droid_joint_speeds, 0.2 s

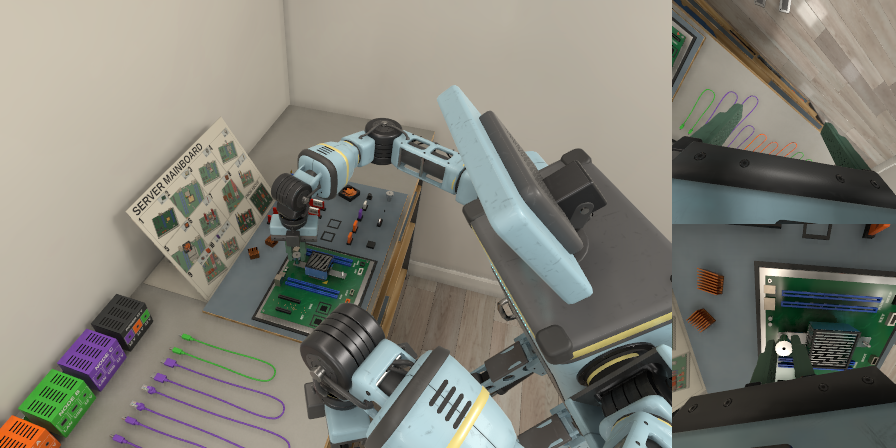R joints 119 57 -88 96 -90 92 142, 532 -341 71, 0 0 -100, -98 22 0, 21. L joints 155 33 -103 84 118 -101 50, 526 199 299, 0 0 -100, 0 100 0, 110. Torso joints 379. Base. Camera 585 462 947, -14 -71 -69, -98 18 0

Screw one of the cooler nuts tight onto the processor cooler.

[-0.03, 0.00, 0.03, 0.00, -0.02, 0.00, -0.83, 0.67, 0.00, 0.00, 0.00, 0.00, 0.00, 0.00, 0.00, 0.00, 0.000, 0.000, 0.000, 0.00]
